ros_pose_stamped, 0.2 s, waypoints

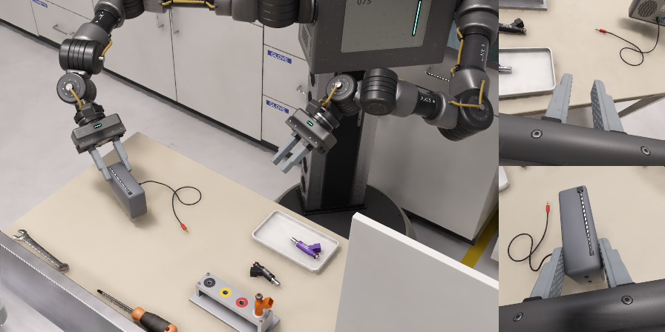R 378 -678 87, 72 35 -59, 44 -90 0, 40. L 434 -313 112, 37 -75 -56, -90 -44 0, 24. Camera 1508 -554 1103, -73 11 -67, 15 99 0
right_pose: {position: {x: 0.3784, y: -0.6776, z: 0.0873}, orientation: {x: -0.870, y: -0.199, z: -0.440, w: 0.102}}
right_gripper: {position: 0.0400}
left_pose: {position: {x: 0.4335, y: -0.3127, z: 0.1116}, orientation: {x: 0.749, y: -0.466, z: 0.400, w: 0.249}}
left_gripper: {position: 0.0238}

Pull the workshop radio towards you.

right_pose: {position: {x: 0.3896, y: -0.6288, z: 0.0948}, orientation: {x: -0.868, y: -0.200, z: -0.443, w: 0.104}}
right_gripper: {position: 0.0300}
left_pose: {position: {x: 0.4337, y: -0.3126, z: 0.1118}, orientation: {x: 0.749, y: -0.466, z: 0.400, w: 0.249}}
